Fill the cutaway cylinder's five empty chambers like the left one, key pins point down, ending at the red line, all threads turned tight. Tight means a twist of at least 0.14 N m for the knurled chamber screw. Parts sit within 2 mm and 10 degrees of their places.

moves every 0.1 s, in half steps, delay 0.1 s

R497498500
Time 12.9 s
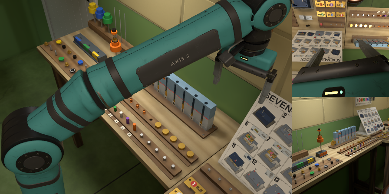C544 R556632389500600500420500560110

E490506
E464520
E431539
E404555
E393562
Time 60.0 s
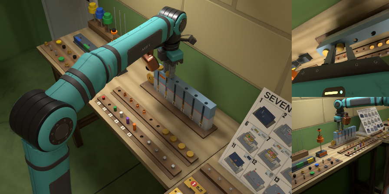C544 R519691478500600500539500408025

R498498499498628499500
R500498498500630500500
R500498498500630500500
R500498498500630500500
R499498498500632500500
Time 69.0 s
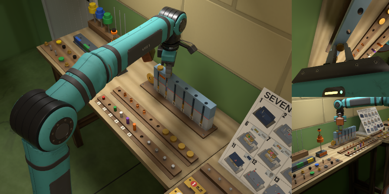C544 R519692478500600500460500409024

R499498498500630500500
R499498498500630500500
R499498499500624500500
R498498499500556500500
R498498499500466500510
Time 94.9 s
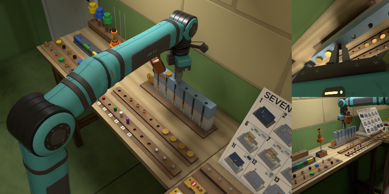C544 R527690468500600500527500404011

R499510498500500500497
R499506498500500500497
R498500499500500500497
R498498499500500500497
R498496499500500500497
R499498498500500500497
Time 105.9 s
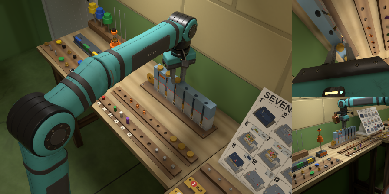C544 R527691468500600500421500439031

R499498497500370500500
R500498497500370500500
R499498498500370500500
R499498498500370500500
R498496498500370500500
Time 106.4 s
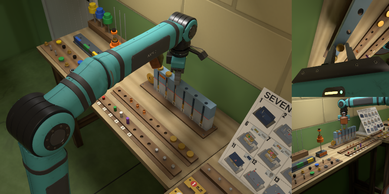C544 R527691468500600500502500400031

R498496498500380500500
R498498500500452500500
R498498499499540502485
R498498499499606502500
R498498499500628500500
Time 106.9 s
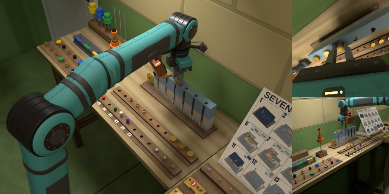C544 R527691468499600500519500402024

R500498498500632500500
R500498498500632500500
R500498498500632500500
R499498498500626500500
R499498498500602500490
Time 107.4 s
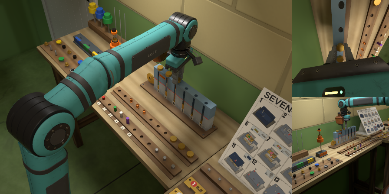C544 R527691468500600500425500434024

R499498499500572500500
R498498499500552500500
R498498499500544500500
R499498497500542500500
R499498497500538500500
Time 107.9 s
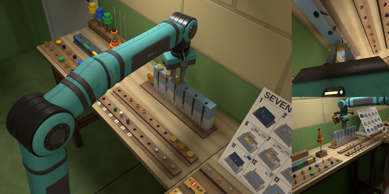C544 R527691468500600501403500475024

R499498498500492500500
R498498498500434500510
R498498498500388500507
R498498499500372500500
R500496500500370500500
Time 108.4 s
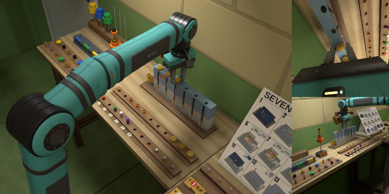C544 R527691468500600501433500425031

R500496500500370500500
R499498498500370500500
R499498498500368500500
R498498498500368500500
R498498498500376500500
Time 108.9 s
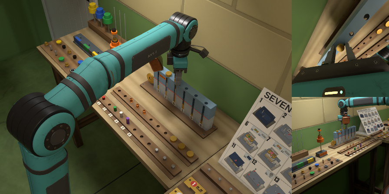C544 R527691468499600500531501405031

R498498498498444500500
R498498499498534499485
R498498499498602499500
R498498499501628498500
R498498498500632498500
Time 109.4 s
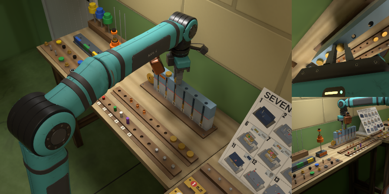C544 R527691468500600500500500400024

R500498498500630500500
R500498498500606500500
R499498498500574500500
R499498498502552499500
R499498498500544500500
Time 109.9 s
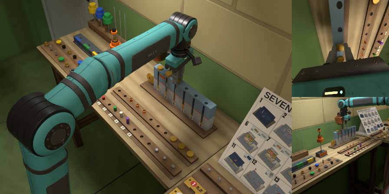C544 R527692468500600500429500430024

R499498499500542500500
R499498499500542500500
R498498499500564500500
R498498499500594500500
R498498499500586500500
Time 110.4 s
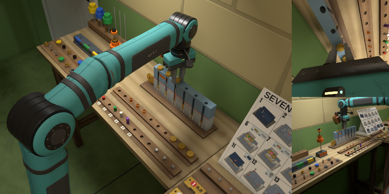C544 R527692468500600500403500475024

R499498497500550500500
hold
hold
hold
R500496498500454500510
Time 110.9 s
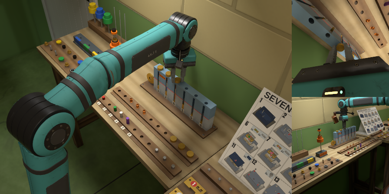C544 R527692468500600500401500487024

R498496498500408500507
R498496498500376500500
R498498499500370500500
R500498500500370500500
R500498500500370500500
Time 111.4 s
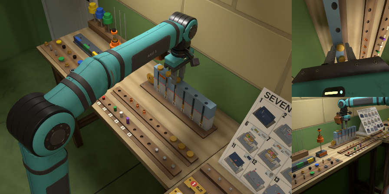C544 R527691468500600500454500411031

R499498498500370500500
R497498499500370500500
R498498498500370500500
R498498498500384500500
R499498498500460500500
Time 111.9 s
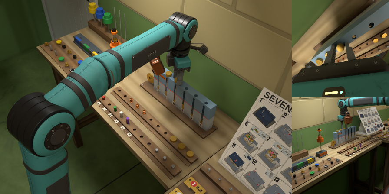C544 R527692468500600500548500412031

R498498499500548500485
R498498499500612500500
R498498499500630500500
R500498498500632500500
R500498498500630500500
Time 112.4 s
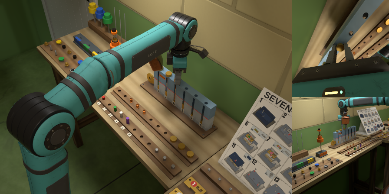C544 R527692468500600500475500403024

R500498498500630500500
R499498498500630500500
R499498498500630500500
R498498499500616500500
R498498499500538500500
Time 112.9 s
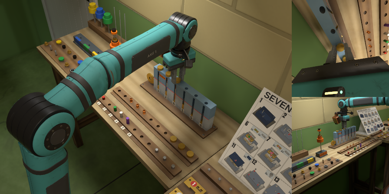C544 R527692468500600500403500476024

R499498497500452500510
R499498498500390500507
R499498497500372500500
R498496499500368500500
R499496499500370500500
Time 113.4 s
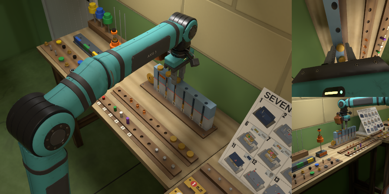C544 R527692468500600500445500417031

R500498500500370500500
R499498498500370500500
R498498498500370500500
R498496498500384500500
R498498500500462500500
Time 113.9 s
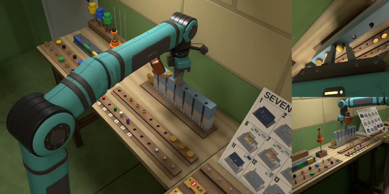C544 R527691468500600500548501412031

R500498500500548500485
R498498499500610500500
R498498499500628500500
R498498498500632500500
R498498498500632500500
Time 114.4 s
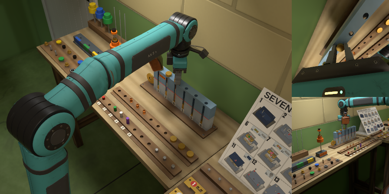C544 R527692468500600500476500403024

R498498499500630500500
R499498498500630500500
R499498498500630500500
R498498499500616500500
R498496499500538500500
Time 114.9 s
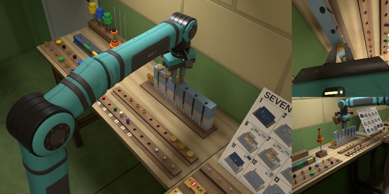C544 R527692468500600500405500470024

R498496499500452500510
R498496500500390500507
R498496499500372500500
R498498499500368500500
R499498499500370500500
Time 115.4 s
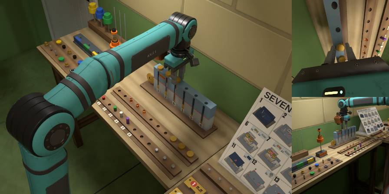C544 R527691468500600500445501417031

R499498498500370500500
R499498498498370501500
R500498498498368500500
R500498498500384500500
R498498500500462500500
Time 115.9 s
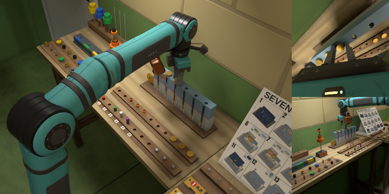C544 R527692468500600500548500412031

R498498499500550500485
R498498499500610500500
R499498497500628500500
R498498498500632500500
R498498498500632500500
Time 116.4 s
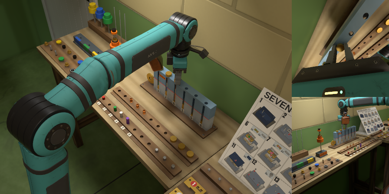C544 R527692468500600500476500403024

R498498499500630500500
R499498498500630500490
R499498498500630500500
R498498499500616500500
R498498499500538500500
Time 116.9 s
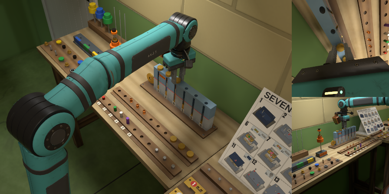C544 R527692468500600500403500476024

R498498499500452500510
R498498500500390500507
R498498499500372500500
R499496497500368500500
R500496497500370500500
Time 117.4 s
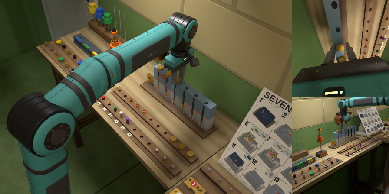C544 R527692468500600500445500417034

R499496498500370500500
R498498501500370500500
R498498500500368500500
R498498498500384500500
R499498498500462500500
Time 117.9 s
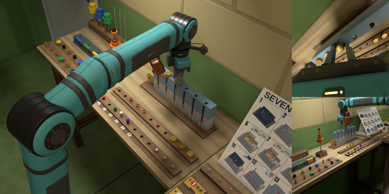C544 R527692468500600500542500409031

R499498497500550500485
R498498499500610500500
R498498499500628500500
R500498498500632500500
R500498498500632500500
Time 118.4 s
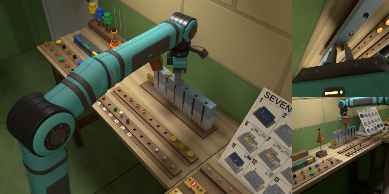C544 R527692468500600500476500403024

R500498498500630500500
R499498498500630500500
R499498498500630500500
R498498499500624500500
R499498497500584500500
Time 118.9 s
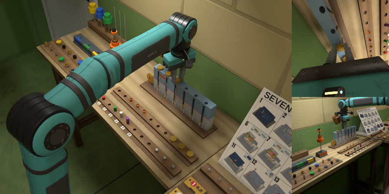C544 R527692468500600500402500479024

R499498498500540500500
R498498498500510500500
hold
hold
R500498498500454500510
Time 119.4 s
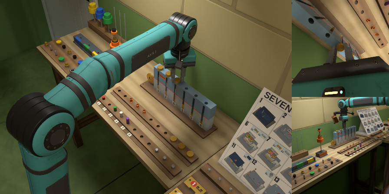C544 R527692468500600500401500487025

R500498498500408500507
R498498498500376500500
R498498499500370500500
R498496499500368500500
R499496499500368500500
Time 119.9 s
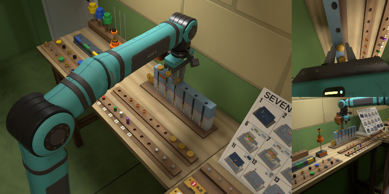C544 R527692468500600501445500417031

R499498498500370500500
R497498499500370500500
R498498500500370500500
R498498500500384500500
R499498498498462500500
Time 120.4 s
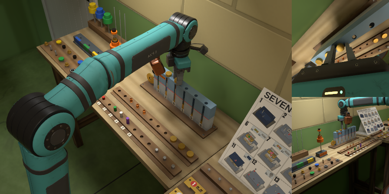C544 R527692468499600501542501409031

R499498497498550499485
R498498499500612500500
R498498499500628500500
R500498498500630500500
R500498498500630500500
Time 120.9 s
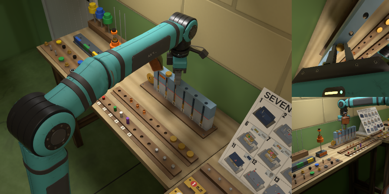C544 R527692468500600500466500406024

R500498498502632500490
R499498498499632498500
R499498498500630500500
R498498499500614500500
R498498499501538498500
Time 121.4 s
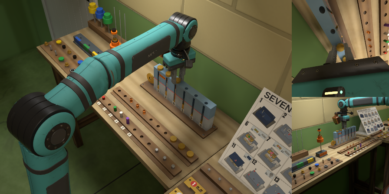C544 R527692468500600500403500476024

R499498497501452498510
R499498498500390500507
R499496497500372500500
R500496500500368500500
R499496499500370500500
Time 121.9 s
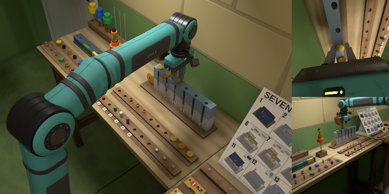C544 R527692468500600500445500417031

R499498498500370500500
R499498498500370500500
R498498498500370500500
R498498500500384500500
R498498500500462500500
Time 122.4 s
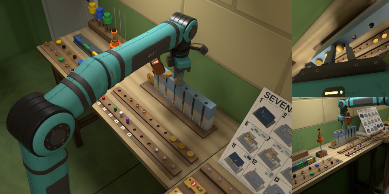C544 R527692468500600500542500409031

R498498499500548500485
R498498499500610500500
R499498497500628500500
R498498498500632500500
R498498498500632500500
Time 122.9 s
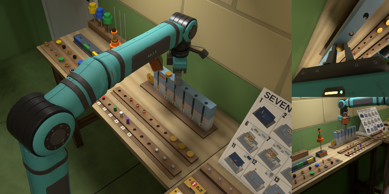C544 R527692468500600500466500406024

R500498498500632500500
R499498498500630500500
R499498498500630500500
R498498499500614500500
R498498499500538500500
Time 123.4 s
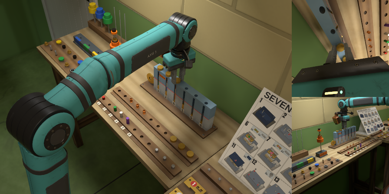C544 R527692468500600500403500476024

R498498499500452500510
R498498500500390500507
R498498499500372500500
R499496497500368500500
R500496497500370500500
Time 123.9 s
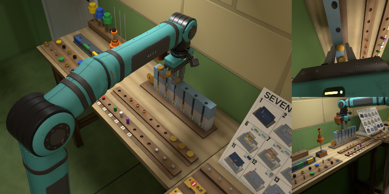C544 R527692468500600500454500411031

R499496498500370500500
R497498499500370500500
R498498500500370500500
R498498498498384500500
R500498498498462500500
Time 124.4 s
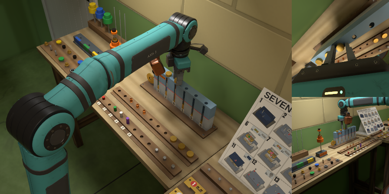C544 R527692468500600500542500409031

R498498499500548500485
R498498499500610500500
R498498499500628500500
R498498498500632500500
R498498498500632500500
